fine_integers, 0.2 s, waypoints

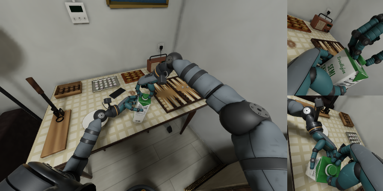R 483 160 241, 0 1 -100, -2 100 1, 34, tips 15 22 125, 23 71 125, 6 71 125, -10 40 66, -21 39 60. L 479 183 164, 35 -90 -27, -93 -35 -4, 62, tips 16 -8 124, 21 -85 125, 4 -86 125, -13 -87 122, -27 -86 109. Camera 132 32 583, 69 27 -68, 36 -93 0
48295,16042,24052,-317,31398,122,3356,1488,2210,12460,2350,7071,12539,637,7061,12547,-1027,4034,6608,-2107,3869,5959,47866,18272,16391,16912,-12127,13285,6230,1554,-840,12448,2110,-8528,12527,449,-8612,12524,-1256,-8675,12155,-2720,-8599,10894

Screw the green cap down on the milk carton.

48208,15797,23852,-280,31395,56,2483,1488,2710,12460,2350,6571,12539,637,6561,12547,-1030,4044,6540,-2070,3873,5972,47831,18319,15947,16973,-12117,13170,4715,1124,-2391,12330,2106,-7940,12521,461,-8215,12501,-1270,-8472,12152,-2827,-8126,10970
